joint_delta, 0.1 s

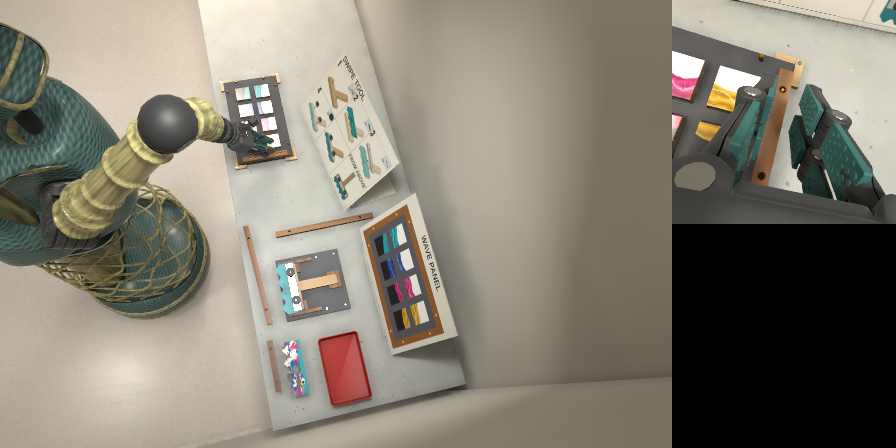R joints 142 2 35 134 -124 -44 -39, 617 5 91, 64 0 -77, -1 -100 -1, 23. Torso joints 598. Base. Camera 552 -790 1601, 14 30 -94, 97 -24 7

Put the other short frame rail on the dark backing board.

R502501498502506497503500 B500500500
